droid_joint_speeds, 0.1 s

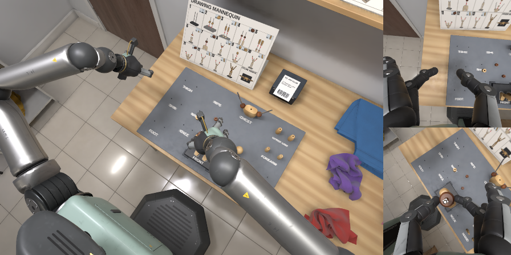R joints 119 38 -90 122 -65 14 -146, 479 -12 288, 25 43 -87, 86 -51 -1, 27, tips 0 -23 144, 23 80 144, 0 21 147, -23 80 144. L joints 137 59 -122 112 -70 2 -130, 595 337 266, 50 0 -87, -1 -100 0, 36, tips 0 28 145, 23 -100 131, 0 -26 147, -23 -102 129. Torso joints 648. Base. Camera 304 -163 1049, 22 25 -94, 55 -83 -9

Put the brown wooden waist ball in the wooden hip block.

[-0.17, 0.03, -0.08, 0.08, 0.07, -0.22, -0.05, 0.91, 0.000, 0.000, 0.000, 0.000, 0.000, 0.000, 0.000, 0.000, 0.000, 0.000, 0.000, 0.000, 0.00, 0.00, 0.00, 0.00, 0.00, 0.00, 0.00, 0.71, 0.000, 0.000, 0.000, 0.000, 0.000, 0.000, 0.000, 0.000, 0.000, 0.000, 0.000, 0.000, 0.000, 0.000, 0.000, 0.00]
